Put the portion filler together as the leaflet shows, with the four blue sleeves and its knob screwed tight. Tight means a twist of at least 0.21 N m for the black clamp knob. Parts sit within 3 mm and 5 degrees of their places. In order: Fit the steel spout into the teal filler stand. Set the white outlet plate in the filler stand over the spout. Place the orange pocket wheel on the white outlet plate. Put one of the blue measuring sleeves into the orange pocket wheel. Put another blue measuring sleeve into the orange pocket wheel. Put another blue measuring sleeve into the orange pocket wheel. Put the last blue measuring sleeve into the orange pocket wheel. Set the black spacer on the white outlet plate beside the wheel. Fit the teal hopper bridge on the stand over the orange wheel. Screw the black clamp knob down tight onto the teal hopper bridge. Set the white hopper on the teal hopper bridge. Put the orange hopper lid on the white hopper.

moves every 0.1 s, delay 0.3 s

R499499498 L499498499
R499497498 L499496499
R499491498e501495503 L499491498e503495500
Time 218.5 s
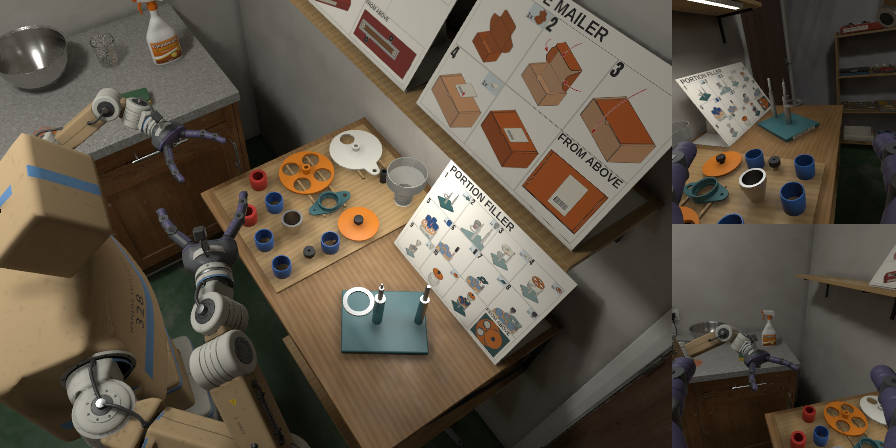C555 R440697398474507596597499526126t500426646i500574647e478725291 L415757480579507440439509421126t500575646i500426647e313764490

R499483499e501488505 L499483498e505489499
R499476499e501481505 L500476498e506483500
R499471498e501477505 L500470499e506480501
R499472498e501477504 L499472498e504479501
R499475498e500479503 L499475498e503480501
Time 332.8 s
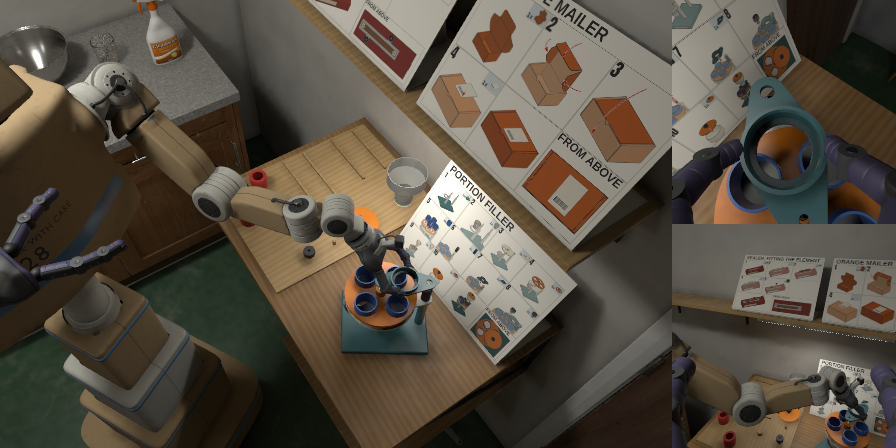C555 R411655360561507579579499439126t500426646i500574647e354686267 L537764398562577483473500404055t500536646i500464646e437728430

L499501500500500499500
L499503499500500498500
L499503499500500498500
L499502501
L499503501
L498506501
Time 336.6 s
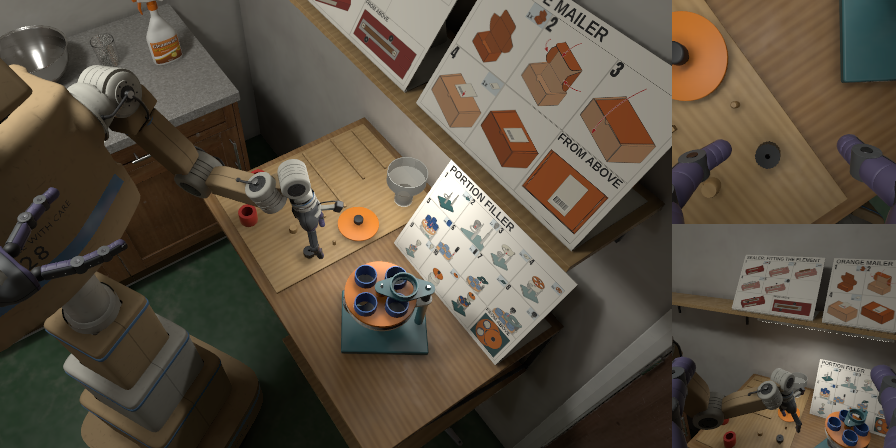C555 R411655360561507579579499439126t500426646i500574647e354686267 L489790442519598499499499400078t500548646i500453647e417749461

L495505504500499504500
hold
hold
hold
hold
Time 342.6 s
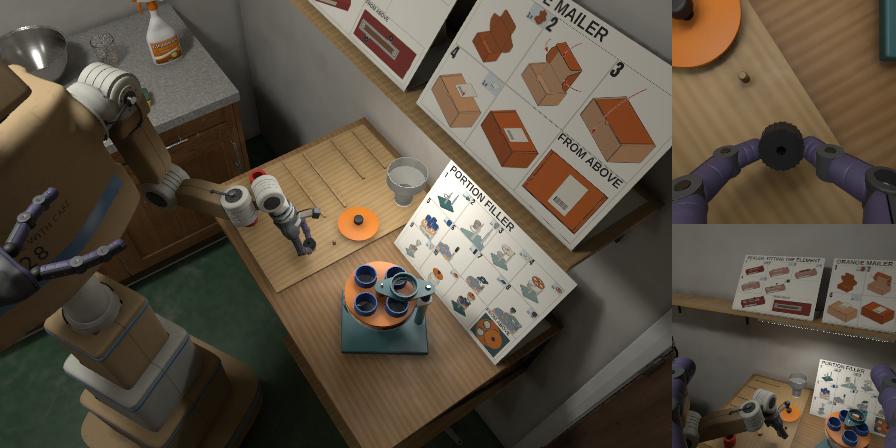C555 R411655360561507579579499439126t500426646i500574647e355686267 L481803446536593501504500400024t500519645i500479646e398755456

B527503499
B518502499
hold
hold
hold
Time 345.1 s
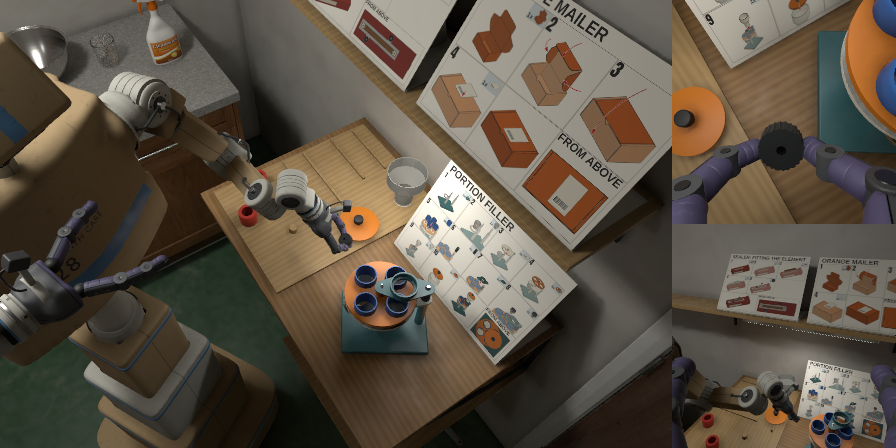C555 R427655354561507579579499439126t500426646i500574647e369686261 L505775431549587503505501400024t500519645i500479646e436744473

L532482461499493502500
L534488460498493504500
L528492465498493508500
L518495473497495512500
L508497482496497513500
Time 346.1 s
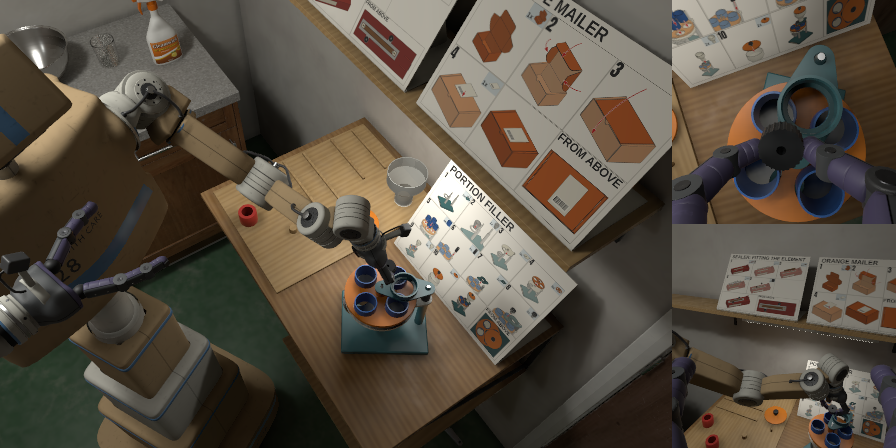C555 R427655353561507579579499439126t500426646i500574647e369686261 L528758401533594509526501403024t500519645i500479646e460725435

L494500496496498513500
L493501497496499513500
L493503499497499510500
L494504500497499507500
L496503501
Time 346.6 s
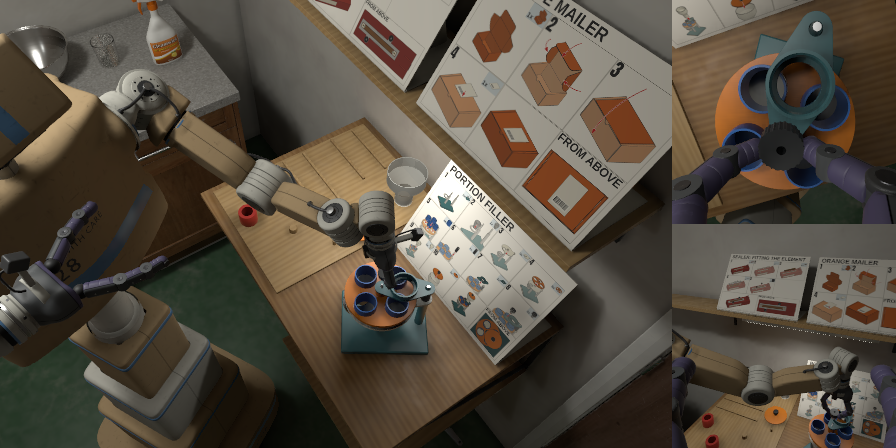C555 R427655354561507579579499439126t500426646i500574647e369686261 L526759398511599504529500404024t500519645i500479646e462717426

hold
hold
hold
hold
hold
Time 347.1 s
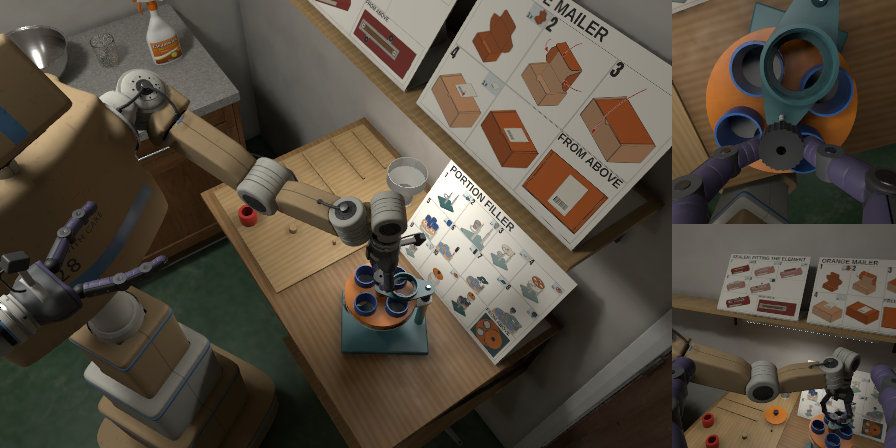C555 R427655354561507579579499439126t500426646i500574647e369686261 L524761397500600500530500405024t500519645i500479646e463713423

hold
L498498503
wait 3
L501499501
L503500502
L502501502
L500501501
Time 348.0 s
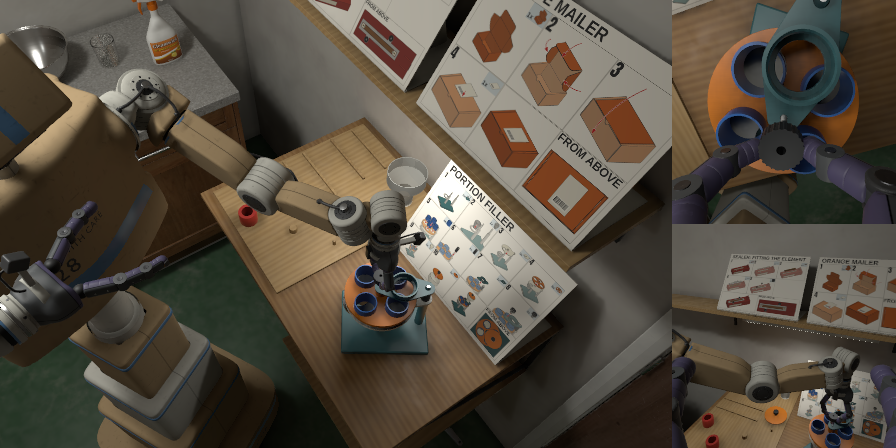C555 R427655354561507579579499439126t500426646i500574647e369686261 L524761397500600500530500405024t500519645i500479646e463713424

L498501501
L497501502
L498501502
L498501502
L498500501
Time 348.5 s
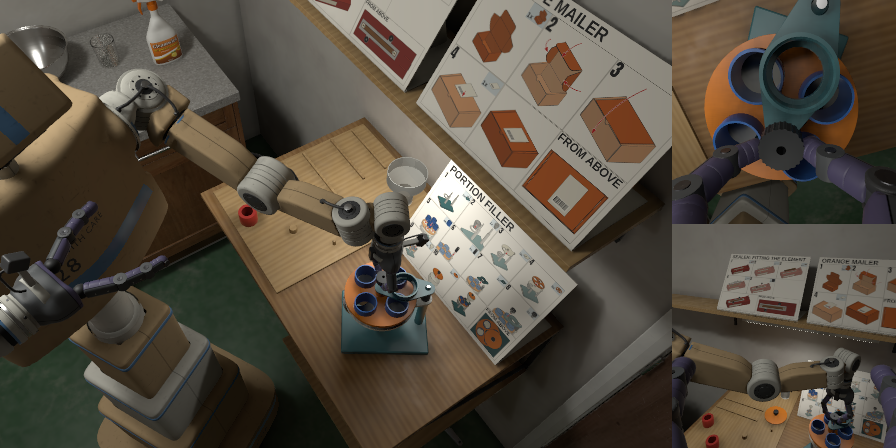C555 R427655354561507579579499439126t500426646i500574647e369686261 L525762397500600500530500405024t500519645i500479646e464712423

hold
hold
hold
L498502502
L498504502
L498503502
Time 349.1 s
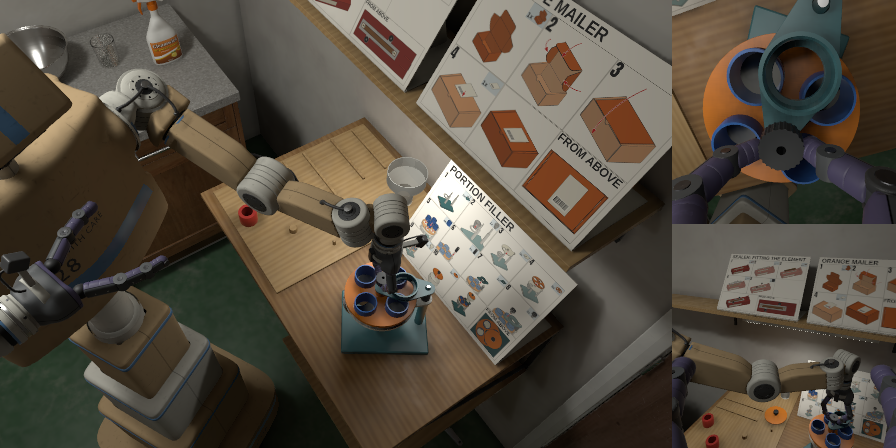C555 R427655354561507579579499439126t500426646i500574647e369686261 L525763397500600500530500405024t500519645i500479646e464712423

hold
L498499502
hold
L498499502500502500500
L498499502500511500500
L498499502500523500500
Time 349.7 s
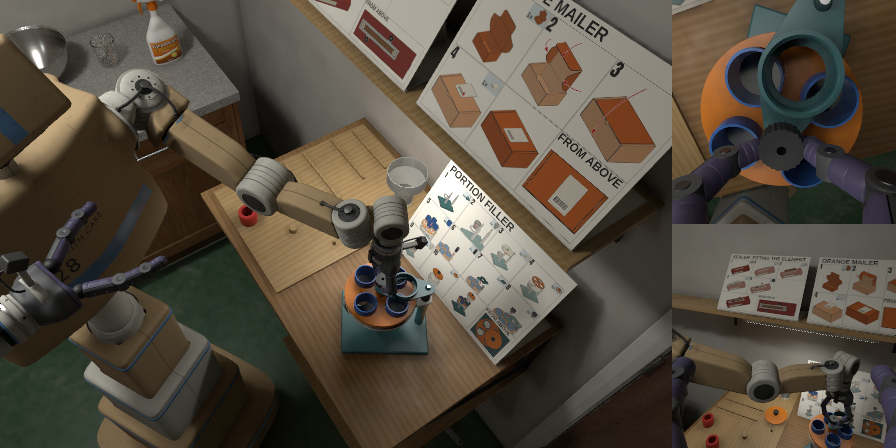C555 R426655353561507579579499439126t500426646i500574647e369686261 L525765397500600500530500405024t500519645i500479646e464712422

L498499502500537500500
L497499502500549500500
L497499502499553500500
L497499502499554500500
L497499502499554500500
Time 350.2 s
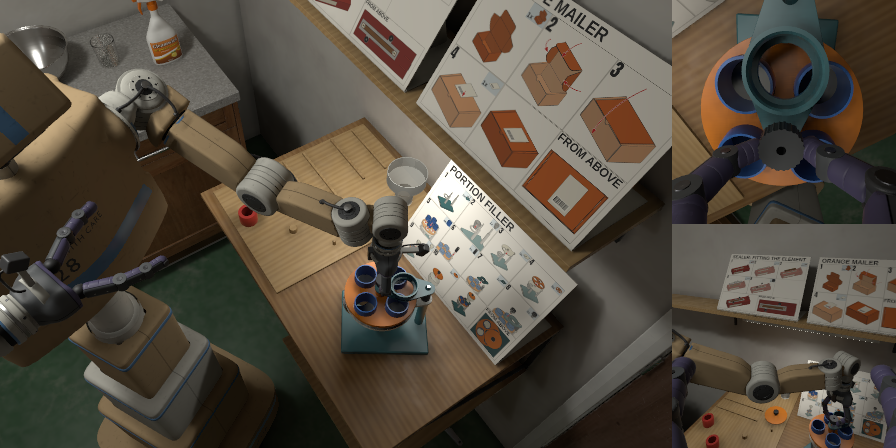C555 R427655354561507579579499439126t500426646i500574647e369686261 L525765397500600501499501400024t500519645i500479646e463714423

L497499501500554500500
L497499501500553500500
L497499501500555501500t500477489
L497499501500555501500
L496499501500554501500
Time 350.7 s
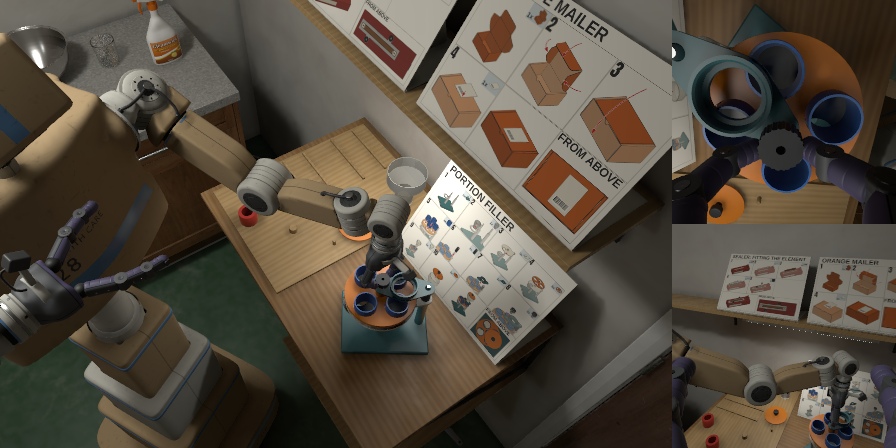C555 R427655354561507579579499439126t500426646i500574647e369686261 L525765398501600500417501444024t500519645i500478646e463717426

L496499501500555501500e509486504
L496499501500555501500
L496499501500555501500
L496499502500554501500
L496499502500554501500
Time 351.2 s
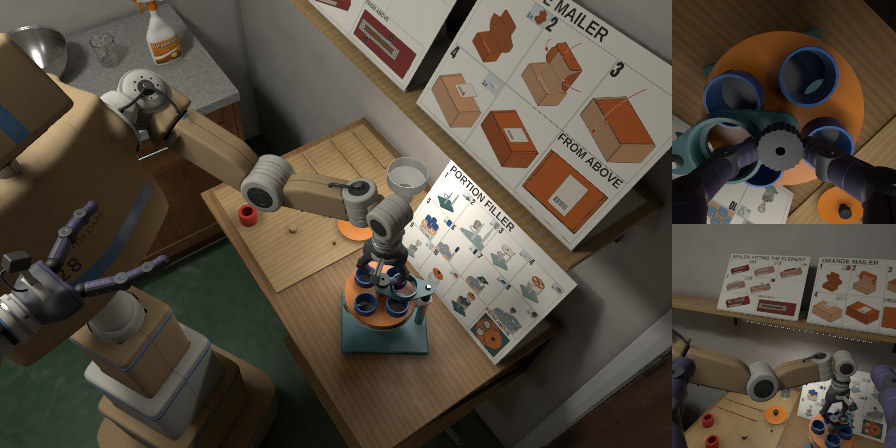C555 R427655354561507579579499439126t500426646i500574647e369686261 L526765399501600501408501538024t500519645i500478646e465714427

L496499502500554501500
L496499502500555501500
L496499502501554501500
L496499502501554501500
L496499502501554500500
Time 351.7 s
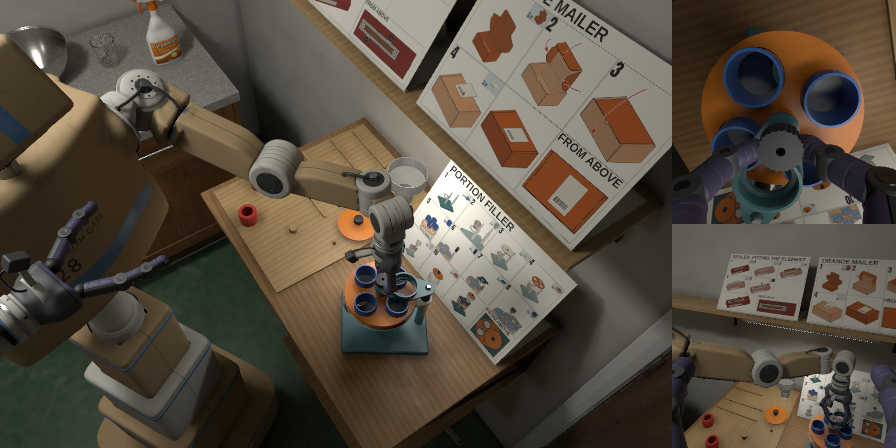C555 R427655354561507579579499439126t500426646i500574647e369686261 L526765398501600500482501598024t500519645i500478646e469706430

L496499503500555500500i500539479
L496499503500554500500
L496499503501554500500e499501498
L496499503501554500500e499501496
L496499503501554500500e499500498
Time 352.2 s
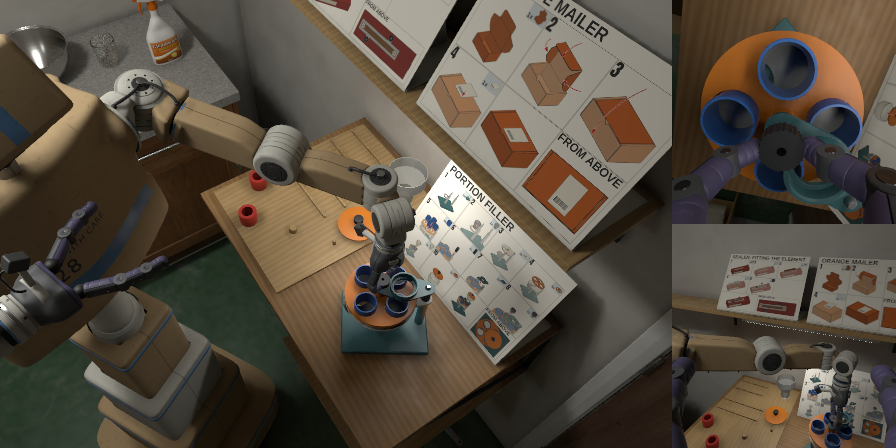C555 R427655354561507579579499439126t500426646i500574647e369686261 L526765398500600499572500569024t500519645i500479646e472697431

L497499503500552500500e499502498
L497499503500543500500
L497499503500531499500
L498499503500518499500
hold
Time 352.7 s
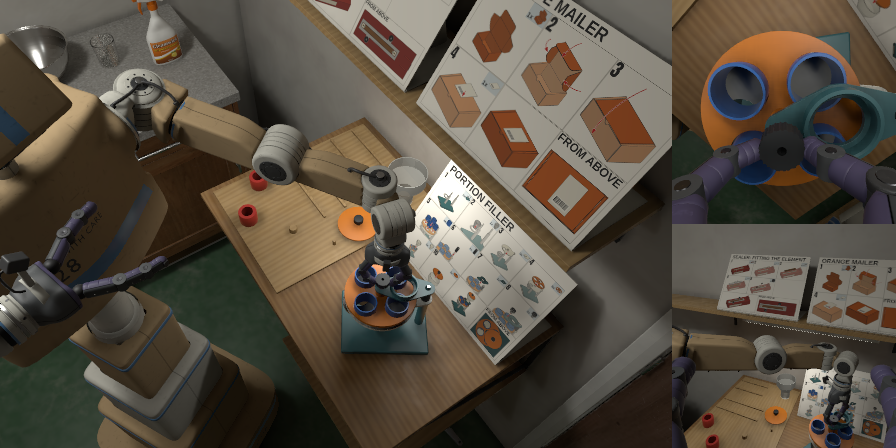C555 R426655353561507579579499439126t500426646i500574647e369686261 L526765397500600500598500479024t500520645i500479646e472697430

hold
hold
L498499504500498500500t500487496i500521492
Lt500501500i500501500
Lt500502500i500498500
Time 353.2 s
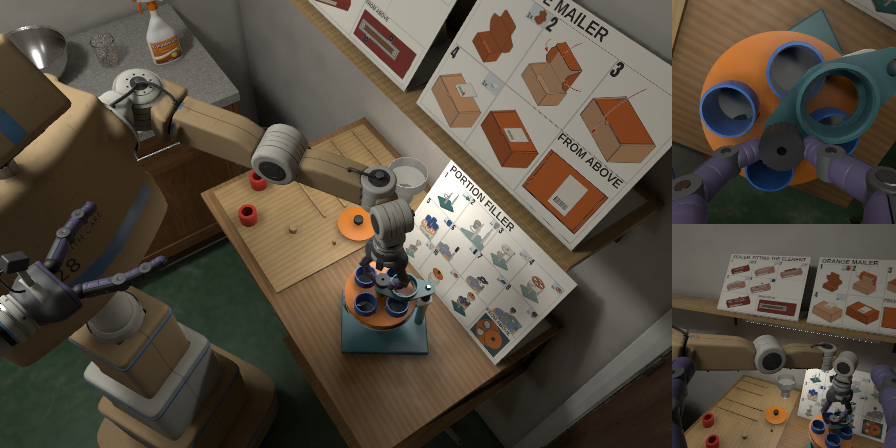C555 R426655353561507579579499439126t500426646i500574647e369686261 L526765397500600500587500450024t500520645i500479646e472697430

Lt500504500i500496500
Lt500505500i500495500
L498499502500497500500t500506500i500495500
L497498502500488500500i500497500
L496498501500478500500
L496498501500464500500
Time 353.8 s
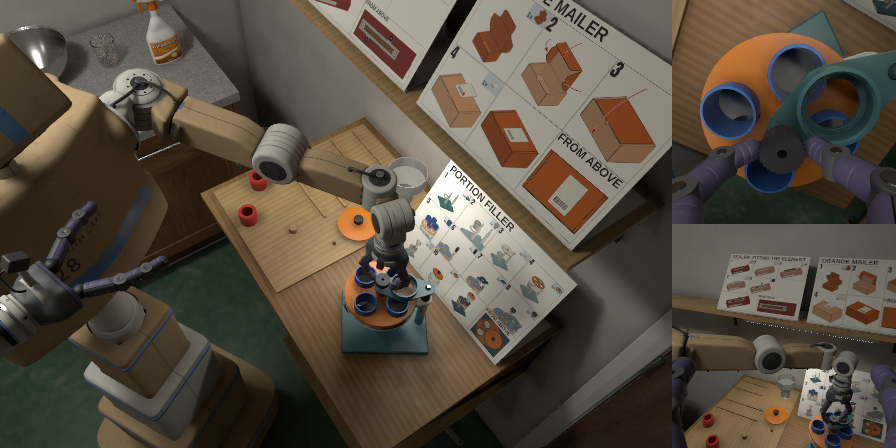C555 R427655354561507579579499439126t500426646i500574647e369686261 L526765397500600500587500452033t500524646i500475646e472697430

L497498501500452500500
L497498502500446500500e496514498
L496498502500445500500
L496499502500445500500
L497498502501445500500
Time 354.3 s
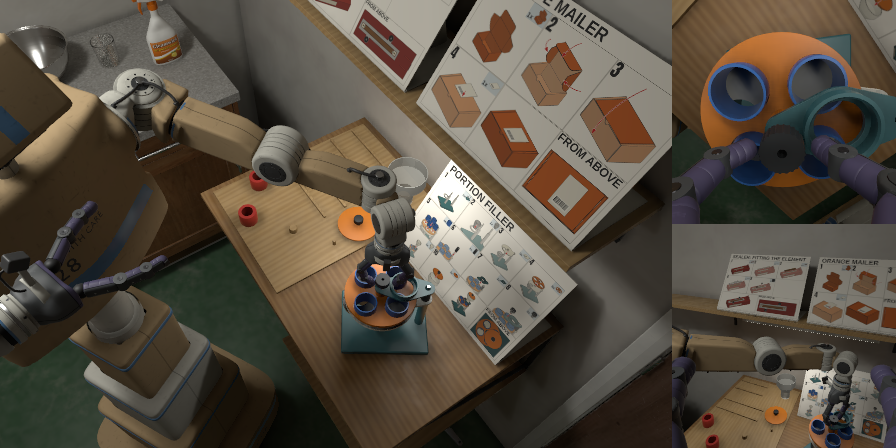C555 R427655354561507579579499439126t500426646i500574647e369686261 L526765397500600500600500499040t500528646i500472646e472698430

L497498501500445500500
L497498501500446500500
L496499501500446500500
L496498501500446500500
L497498501500446500500
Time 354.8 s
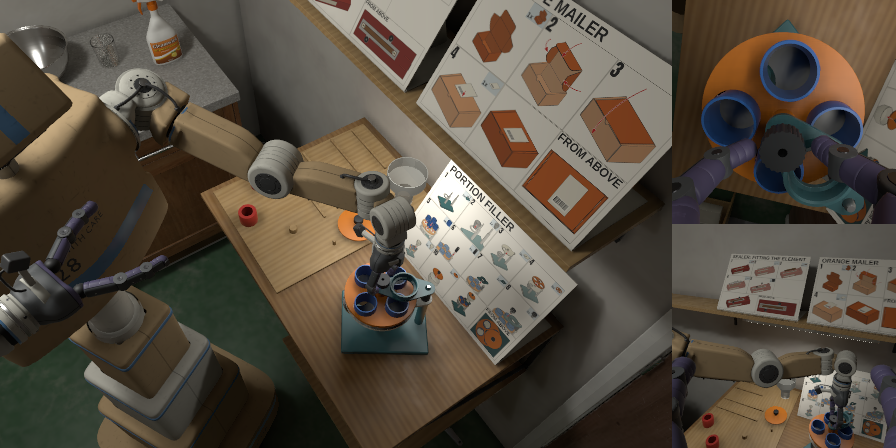C555 R427655354561507579579499439126t500426646i500574647e369686261 L526765398500600500555500584040t500529646i500472646e468707429

L498498502501446500500
L498499502501447500500
L498498501500446499500
L498499501500446499500
L498499501500445500500
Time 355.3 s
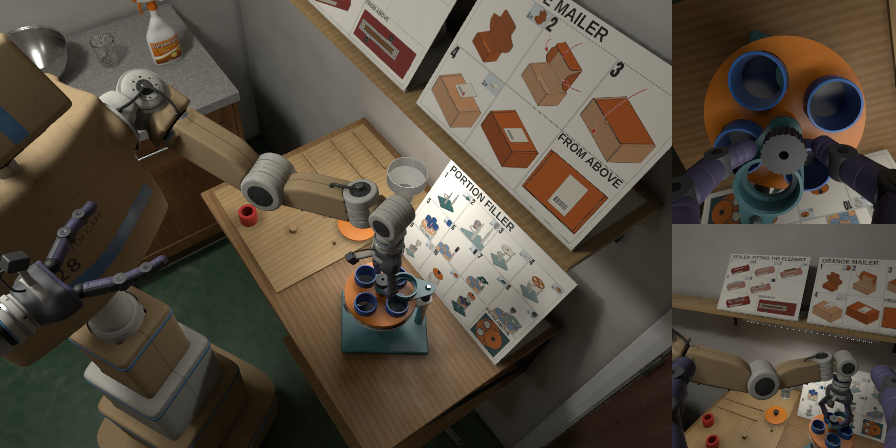C555 R427655354561507579579499439126t500426646i500574647e369686261 L526765398499600500460500592040t500529646i500472646e465714427

L498498501500446500500
L498498502501445500500
L498498502501445500500
L498498502500445500500
L498498501500446499500
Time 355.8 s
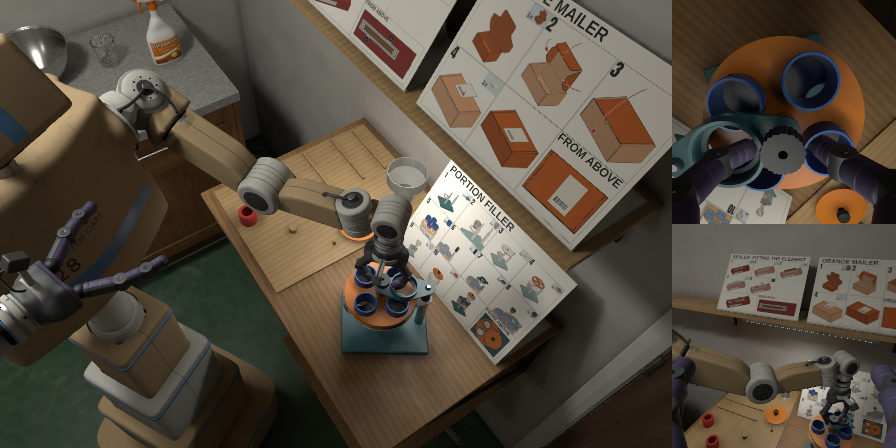C555 R427655354561507579579499439126t500426646i500574647e369686261 L526765398500600499402500518040t500529646i500472646e463715425

L498498501500446500500
L497498502501447500500
L497498502501446500500
L497498502500446500500
L497498502500445500500
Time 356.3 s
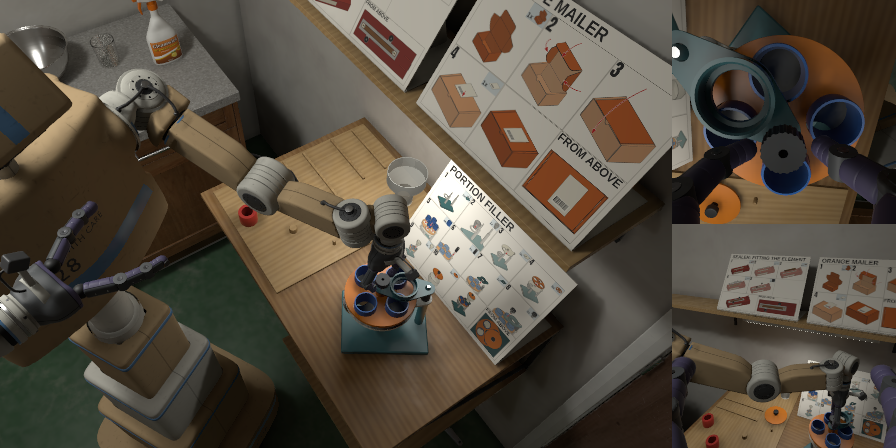C555 R427655354561507579579499439126t500426646i500574647e369686261 L526765398500600499432499427040t500529646i500472646e464711422

L497498501501447500500
L497498502501446500500
L497498502500446500500
L497498502500447500500
L497498502501457500500
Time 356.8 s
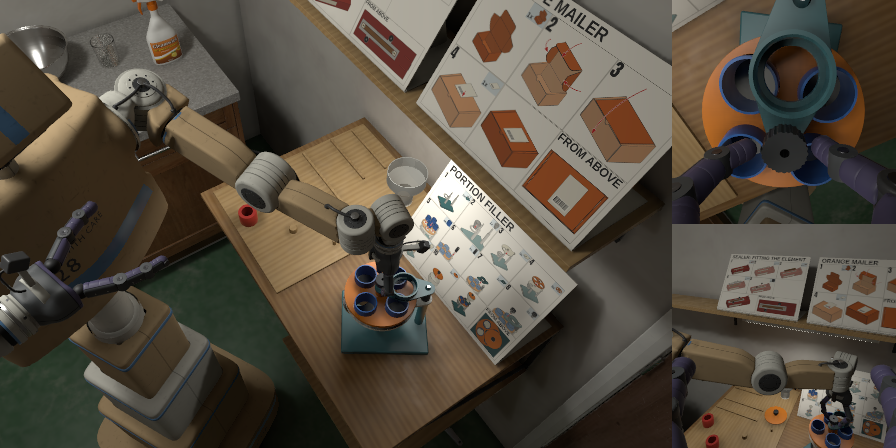C555 R427655354561507579579499439126t500426646i500574647e369686261 L526765398500600500523500403040t500529646i500472646e465702417

L497498502501469500500
L497498502500483500500
hold
L498498503500499499500
hold
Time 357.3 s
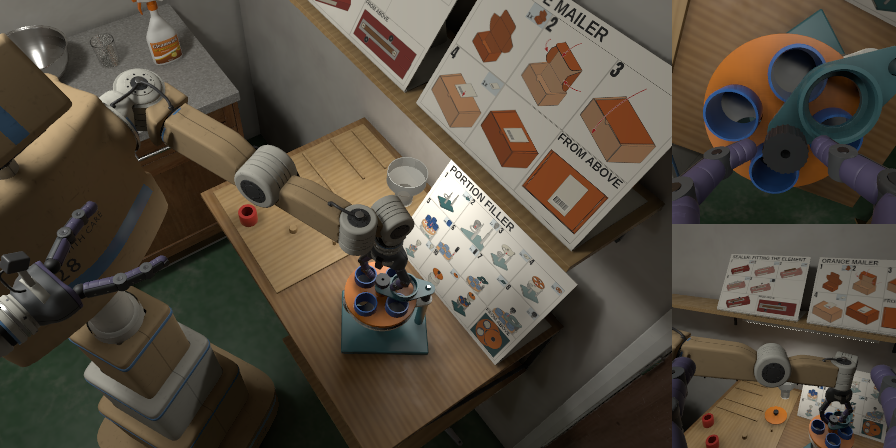C555 R427655354561507579579499439126t500426646i500574647e369686261 L525765398500600500587501451040t500529646i500472646e466696416

L497498502500500500500
hold
hold
hold
hold
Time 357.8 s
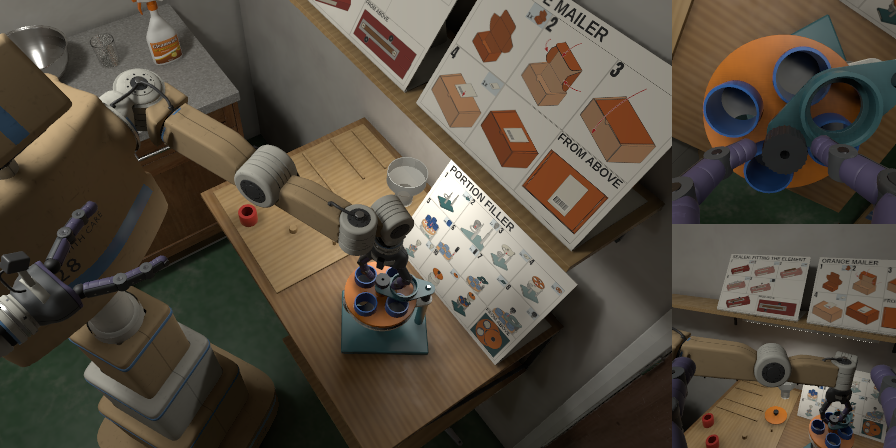C555 R427655354561507579579499439126t500426646i500574647e369686261 L526765398500600500590500456040t500529646i500472646e466696416

hold
L496498503
hold
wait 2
L497498501t500496501i500504501
L497498500500501500500
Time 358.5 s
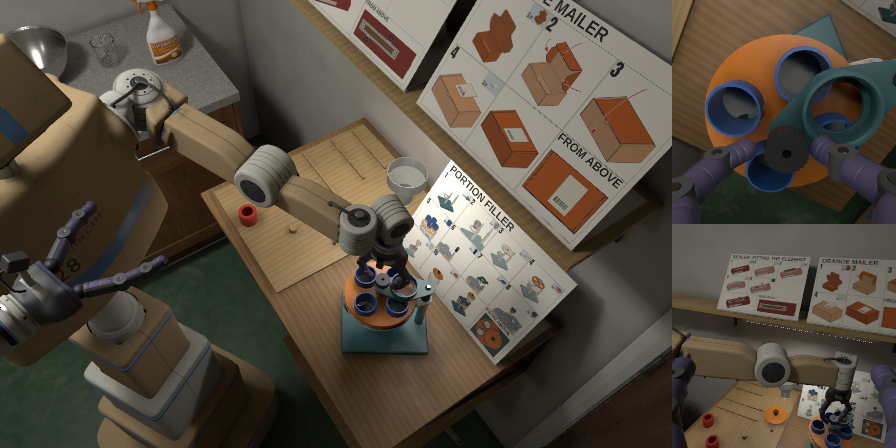C555 R427655354561507579579499439126t500426646i500574647e369686261 L525765398500600500590500456040t500529646i500472646e466696416

Lt500496500i500504500
Lt500494500i500506500
Lt500494500i500506500
L497499502500502500500t500499500
L497499503500511500500t500498499i500501499
L497499503500522500500t500488496i500515494
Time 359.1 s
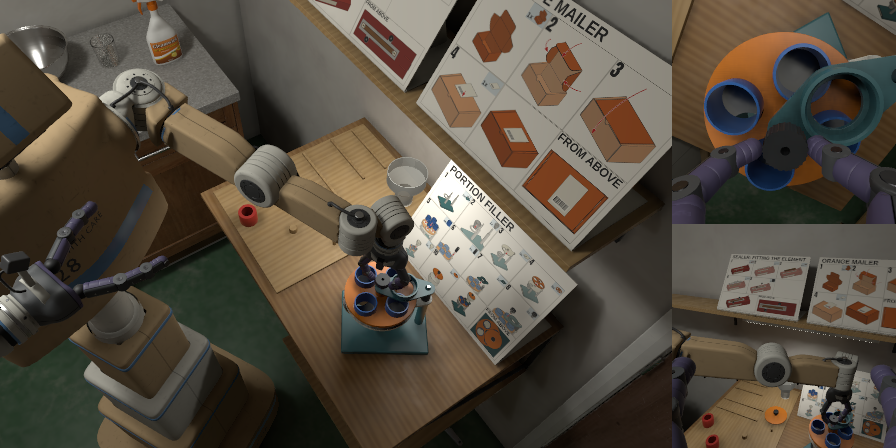C555 R427655354561507579579499439126t500426646i500574647e369686261 L525765397500600500590500455030t500524646i500477647e466696416

L497499502499536500500t500478491i500529487
L497498502499548500500t500475489i500533484e498511502
L497498502500553500500t500479491i500529487
L497498502500555499500t500477490i500533484
L497498502499555499500t500475489i500536481
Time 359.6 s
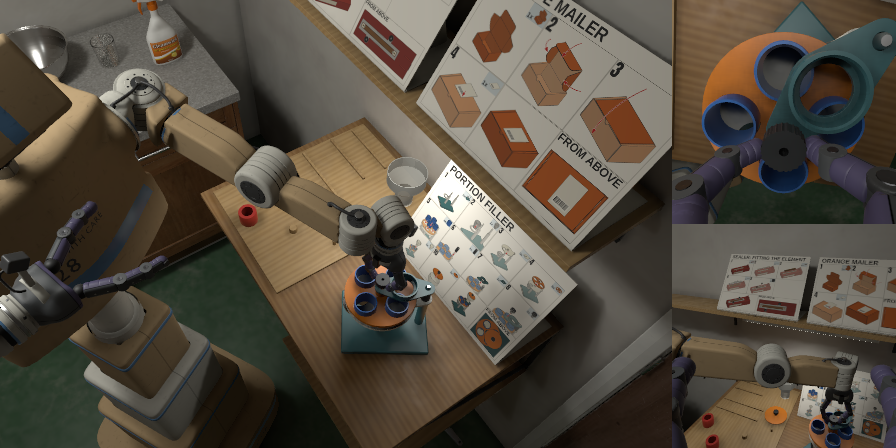C555 R427655354561507579579499439126t500426646i500574647e369686261 L525765397500600500566500425025t500521646i500480646e466697416

L497498502499556500500t500474488i500538480
L497498502500555500500
L497498501500555500500
L497498501500555500500
L497498501499554500500
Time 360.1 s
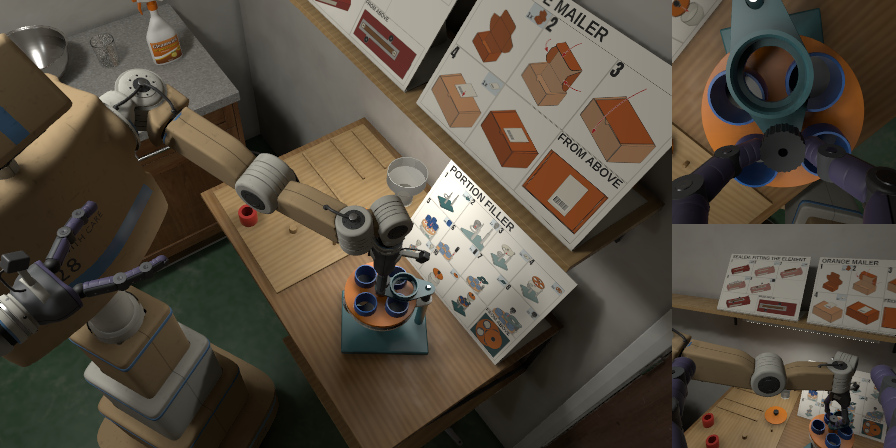C555 R427655354561507579579499439126t500426646i500574647e369686261 L525765398500600500473500404024t500520646i500480646e465704418

L497498501499554500500
L497498501499554500500
L497498500500555500500
L497498500500554500500
L496498500500554501500
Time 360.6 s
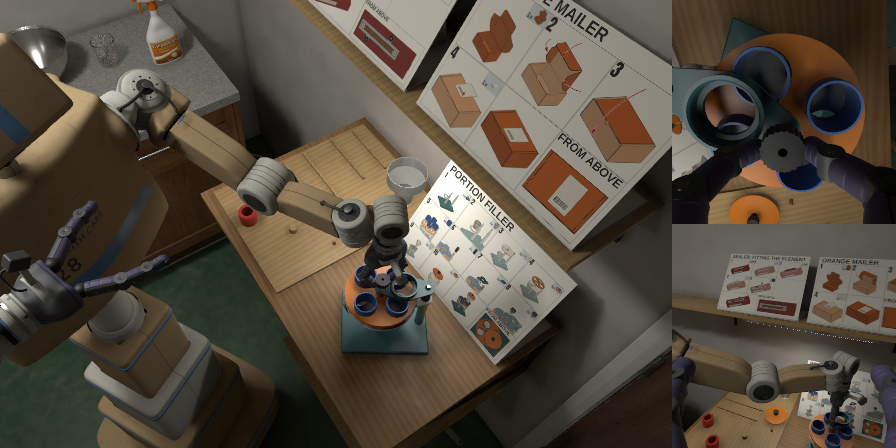C555 R427655354561507579579499439126t500426646i500574647e369686261 L525765398500600500405500470024t500520645i500479646e463713423

L496498500499555501500
L496498500499554501500
L496498500500555500500
L496498500500554500500
L495498500500554501500
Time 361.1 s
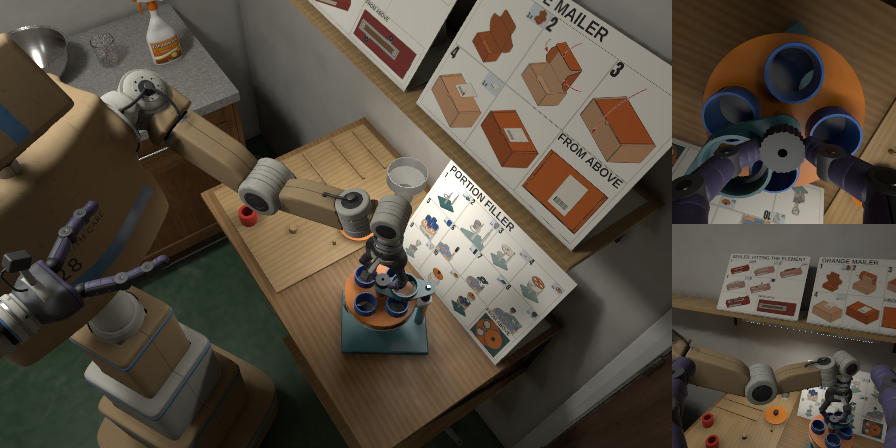C555 R427655354561507579579499439126t500426646i500574647e369686261 L526765398500600500423500564024t500520645i500479646e463716425

L495498500500555501500
L495498500500554501500
L495498501500554501500
L495498501500555501500
L495498501500554501500
